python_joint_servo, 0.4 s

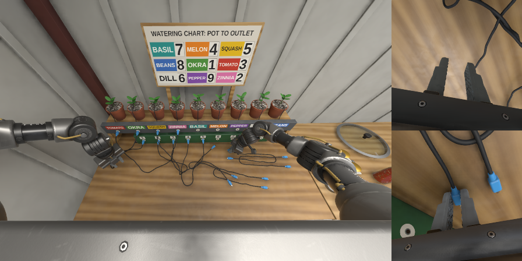R joints 49 31 -70 66 -57 -15 40, 557 -232 16, 12 30 -95, -93 37 0, 13. L joints 83 57 -117 112 -62 -21 13, 416 409 132, 7 8 -99, 78 -63 0, 27. Torso joints 912. Base. Head 0 52. Camera 126 0 780, 62 0 -79, 0 -100 0
right.servo_j([0.855, 0.545, -1.230, 1.149, -0.988, -0.264, 0.700])
right.gripper.move(0.013)
left.servo_j([1.442, 0.995, -2.038, 1.952, -1.076, -0.372, 0.229])
left.gripper.move(0.027)
torso.move(0.912)
base.move(0.000, 0.000, 0.000)
head.move(-0.001, 0.906)

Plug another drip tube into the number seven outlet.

right.servo_j([0.857, 0.551, -1.226, 1.165, -0.997, -0.269, 0.711])
right.gripper.move(0.000)
